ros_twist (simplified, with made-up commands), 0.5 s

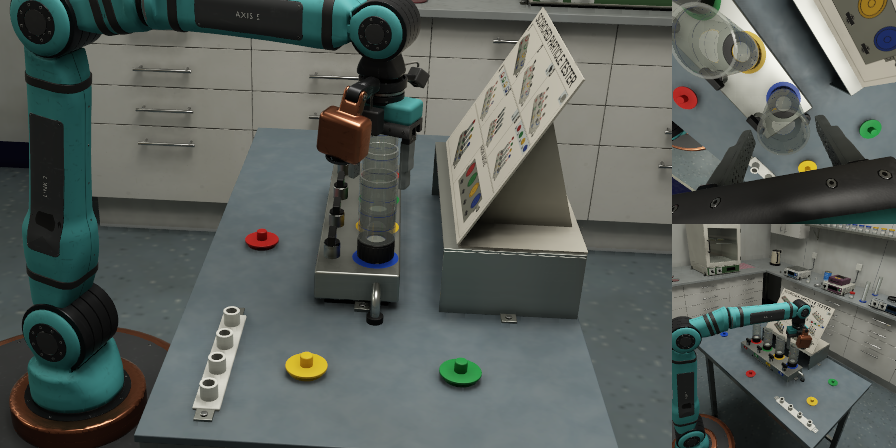R 642 144 201, 0 0 -100, 99 12 0, 72. Base. Camera 1332 -956 753, -51 74 -44, 81 58 2

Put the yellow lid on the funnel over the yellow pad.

twist: {linear: {x: 0.027, y: -0.136, z: -0.006}, angular: {x: 0.00, y: 0.00, z: 0.45}}
gripper: {position: 0.072}
cmd_vel: {linear: {x: 0.000, y: 0.000}, angular: {z: 0.000}}
